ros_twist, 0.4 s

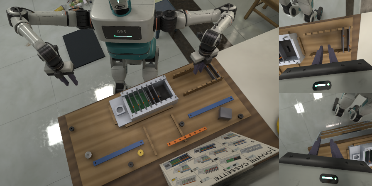R 391 -270 151, 0 0 -100, -13 99 0, 40. L 252 422 119, 0 0 -100, -48 87 0, 21. Base. Camera 843 216 1006, -43 -11 -89, -10 99 -7

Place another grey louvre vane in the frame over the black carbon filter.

right_twist: {linear: {x: 0.000, y: 0.000, z: 0.000}, angular: {x: 0.00, y: 0.00, z: 0.00}}
right_gripper: {position: 0.040}
left_twist: {linear: {x: -0.109, y: 0.184, z: -0.041}, angular: {x: -0.02, y: 0.01, z: 0.00}}
left_gripper: {position: 0.021}
cmd_vel: {linear: {x: 0.000, y: 0.000}, angular: {z: 0.000}}
